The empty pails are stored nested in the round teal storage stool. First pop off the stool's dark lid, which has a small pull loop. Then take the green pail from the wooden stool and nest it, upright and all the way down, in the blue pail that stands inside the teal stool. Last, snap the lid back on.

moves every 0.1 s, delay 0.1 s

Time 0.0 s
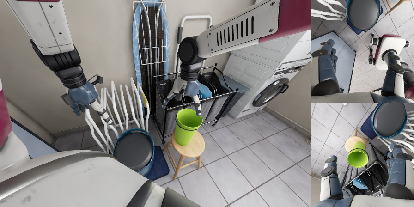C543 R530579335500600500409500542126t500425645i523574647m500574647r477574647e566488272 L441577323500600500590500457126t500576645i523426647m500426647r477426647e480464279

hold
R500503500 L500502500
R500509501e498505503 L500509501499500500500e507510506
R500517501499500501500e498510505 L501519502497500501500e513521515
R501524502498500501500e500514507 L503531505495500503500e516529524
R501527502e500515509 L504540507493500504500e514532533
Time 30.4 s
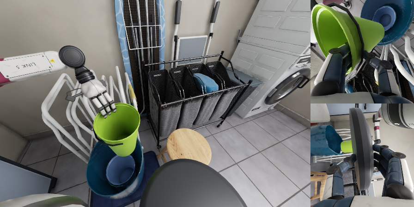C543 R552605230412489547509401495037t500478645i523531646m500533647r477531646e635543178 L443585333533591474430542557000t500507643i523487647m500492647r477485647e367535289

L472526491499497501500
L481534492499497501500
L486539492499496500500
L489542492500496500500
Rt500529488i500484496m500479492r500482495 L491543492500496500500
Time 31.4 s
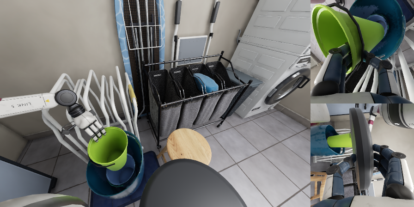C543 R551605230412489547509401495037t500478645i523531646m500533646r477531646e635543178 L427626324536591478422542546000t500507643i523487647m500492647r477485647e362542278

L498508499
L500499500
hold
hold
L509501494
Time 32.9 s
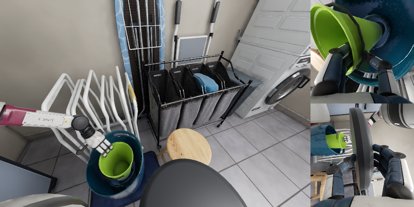C543 R551605229412489547509401495037t500478645i523531646m500533646r477531646e635543178 L429657319534592481418539541000t500507643i523487647m500493647r477486647e372543296

L495536501502498503500
L495535502502499503500
L495535502503499504500
L495534502503500505500
L496533502503500505500
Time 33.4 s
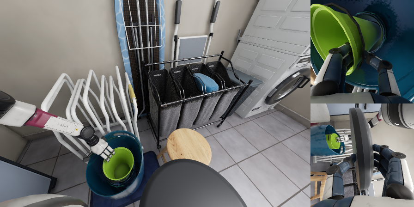C543 R551605229412490547509401495037t500478645i523531646m500533646r477531646e635542178 L427677319529595486414532540000t500507643i523488646m500493647r477486646e384551307

L496531503503500505500
L496529503502500505500
L495527503502500505500
L495526502503500505500
L495523502503500505500
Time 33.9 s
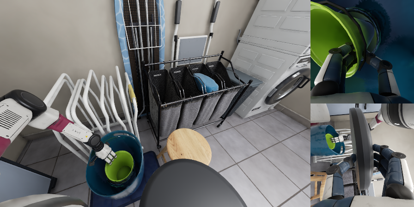C543 R551605229412490547509401495037t500478645i523531646m500533646r477531646e635542178 L424693321520597490412523541000t500508644i523488646m500494647r477487646e395561313

L496521502502500504500
L497519503501500503500i500516493m500520489r500517492
L497517501501500503500
L497516501502500503500
L498514501
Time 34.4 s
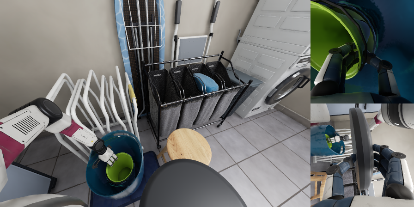C543 R551605229412489547509401495037t500478645i523531646m500533646r477531646e635542178 L423703322515599492411517542000t500508644i523489646m500494646r477488645e400568313

L499509501
L499504500
hold
hold
hold
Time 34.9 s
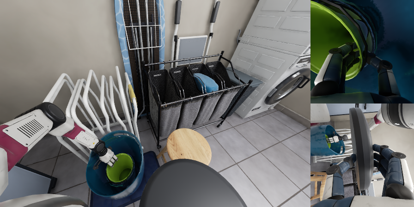C543 R551605229412489547509401495037t500478645i523531646m500533646r477531646e635543178 L422707322514599493411515542000t500508644i523489645m500494646r477488645e401572312

L500502500501500502500t500487494i500508497m500510495r500508497
Lt500501500i500501500m500501500r500501500
Lt500501500i500499500m500498500r500499500
Lt500502500i500497500m500497500r500497500
Lt500502500i500496500m500496500r500496500
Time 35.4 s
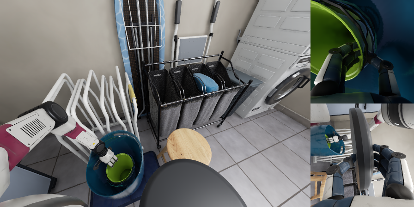C543 R551605229412489547509401495037t500478645i523531646m500533646r477531646e635542178 L422707322512599494410514542002t500512645i523487646m500492647r477486646e403572314

Lt500509499i500491500m500488499r500491500
Lt500520500i500483501m500481500r500483501
Lt500525499i500484501m500481500r500483501
Lt500523498i500490500r500490500
Lt500519498i500496500r500497500
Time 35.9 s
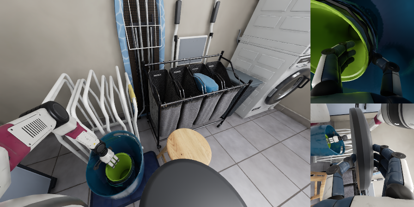C543 R551605229412489547509401495037t500478645i523531646m500533646r477531646e635542178 L422707322512599494410514542041t500531644i523471647m500472647r477469646e404572314

Lt500514499
hold
Lt500506501
Lt500503501
Lt500500502
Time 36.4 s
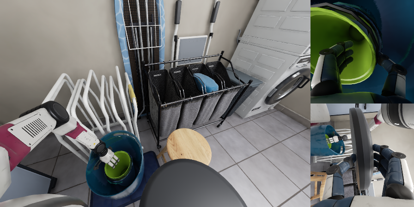C543 R551605229412489547509401495037t500478645i523531646m500533646r477531646e635542178 L422707322512599494410513542053t500541643i523470646m500470647r477469646e404572314

Lt500498502
Lt500497502
Lt500497502
Lt500498501
Lt500499501
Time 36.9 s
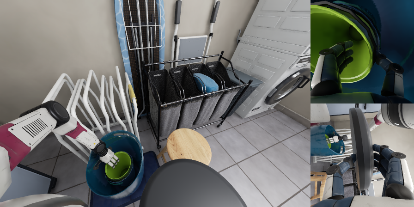C543 R551605229412489547509401495037t500478645i523531646m500533646r477531646e635543178 L422707322512599494410513542046t500534645i523470646m500470647r477469646e404571314

Lt500500501
hold
hold
hold
hold
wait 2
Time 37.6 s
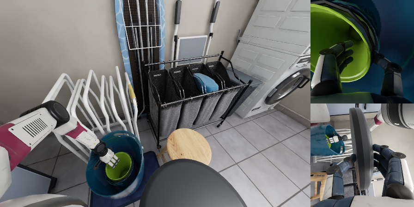C543 R551605229412489547509401495037t500478645i523531646m500533646r477531646e635543178 L422707322512599494410513542043t500531645i523470646m500470647r477469646e404571314

Lt500504501
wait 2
L501491500t500504500
L501474500
L501461500t500503500
L501456500
L501455499499500500500t500498500
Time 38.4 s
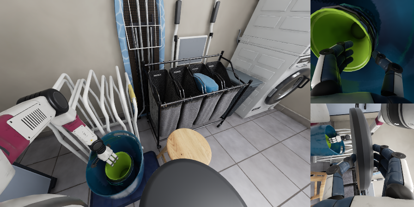C543 R551605229412489547509401495037t500478645i523531646m500533646r477531646e635543178 L422693322512599495410513542047t500535645i523470646m500470647r477469646e407556322

L501454499
L502452498
L504451498
L505450497
L505449497
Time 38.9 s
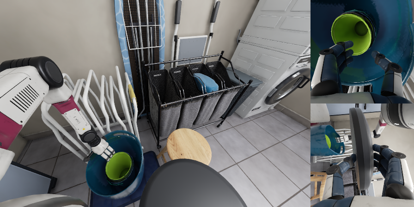C543 R551605229412489547509401495037t500478645i523531646m500533646r477531646e635543178 L423668322512599495410514542046t500533645i523470646m500470647r477469646e412531326

L504460497
L502480498
hold
L501500500
hold
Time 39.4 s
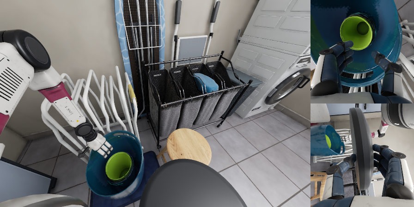C543 R551605229412489547509401495037t500478645i523531646m500533646r477531646e635542178 L424657321512599494410514542046t500533645i523470646m500470647r477469646e412520324

hold
hold
L500501500
hold
hold
L500500500
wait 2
R483501518502498501500e505507547 L498489496503504498500t500507499i500491500m500491500r500492500
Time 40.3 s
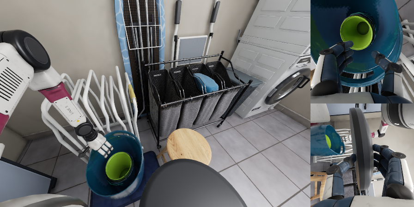C543 R551605229412489547509401495037t500478645i523531646m500533646r477531646e635542178 L425657321512599494410514542046t500533645i523470646m500470647r477469646e412520324

R464504535502497501500e503518580 L496478492506507495500t500516499i500483500m500483500r500483500
R454506543502496501500e496527579 L494475491507508494500t500524499i500475500m500476500r500476500e504476494
R455507542503496501500e489530561 L492476489507508494500t500524500i500476500m500476500r500476500
R455506542503496501500e485530553 L489480489507507495500
R455506543502496501500e481529550 L486485489506507495500e495489495
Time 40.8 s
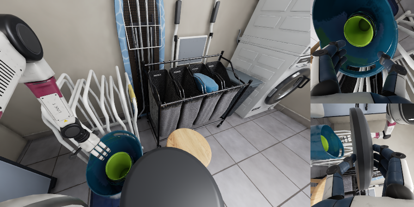C542 R532608248410488541510401493037t500478645i523531646m500532646r477531646e632554213 L422647317520598503418516554092t500555645i523445647m500445647r477445647e413510322

R456507543502497501500 L483488488505506496500e498494497
R457508541502497501500 L481490488505506496500e499498499
R458514537502497501500 L478492487504505496500e502502502
R460520532502498500500 L477494487504505497500e502507503
R463527526502499500500 L478494487504505497500e500508503
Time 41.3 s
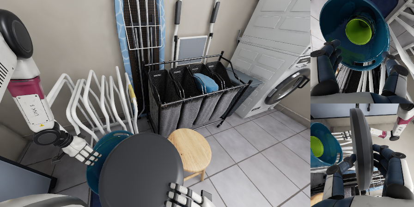C543 R509614268407488534510401493037t500478645i523531646m500532646r477531646e618568236 L412641311528596509425516564103t500561645i523440647m500440647r477440647e413510322

R464533520502499500500 L477494487505505496500e498513503
R466539516502499500500 L477495487505505496500e498514504
R467540514503499500500 L477494487504505497500e497515503
R468543513502499499500 L480495487504504497500e495515502
R470542513502500499500 L483496488504504497500e490512499
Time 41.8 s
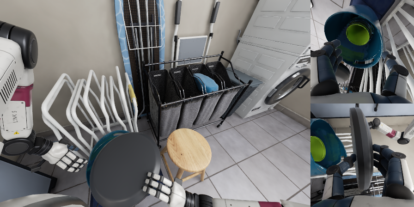C543 R491633278406489531509401491037t500478645i523531646m500532646r477531646e598584246 L400638304535593513432515572104t500561645i523440647m500440647r477440647e411516323

R476540510503500498500 L488497488503504498500
R484538507504500497500 L493498489502503498500
R492538505506501494500 L499500490502502498500
R496538503507502492500t500531486i500479496r500489497 L503501490
R499534502507502492500 L509503491
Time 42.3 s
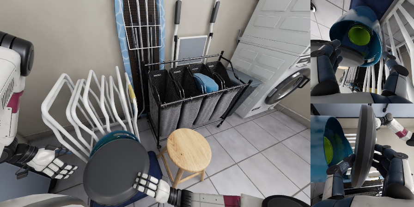C542 R482652282405490530507401488039t500476646i523538646m500533645r477526645e581595248 L397637299539591516437514576104t500561645i523440647m500440647r477440647e406519322

R500532501506502491500i500472496r500492498 L513504492
R501528502 L516506492
R501527502503503491500t500534481i500471496m500479498r500486497 L517507491
R501527503503503490500 L519510492
R501526503 L520512492
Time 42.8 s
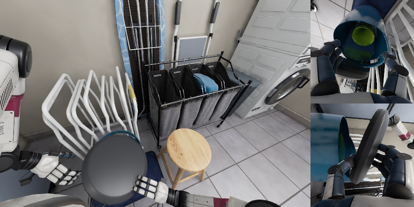C542 R481661282405489529506402482042t500480646i523547646m500541645r477533645e573601246 L404640294539591516437514576104t500561645i523440647m500440647r477440647e404521322

R501522503501503489500 L522514491500500500500
L523515492e497513501
Re509498499 L524516491e498516502
L523515492
L515509495
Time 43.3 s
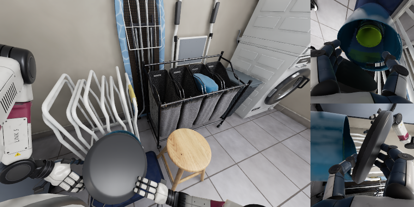C542 R481664282405487530507402481044t500483645i523550646m500545646r477538645e571603244 L416647289539591516437513576104t500561645i523440647m500440647r477440647e402529322

L508503500
hold
L502499501
Lr500497499
Lr500497500
Lr500495500
Lr500494500
Lr500494499
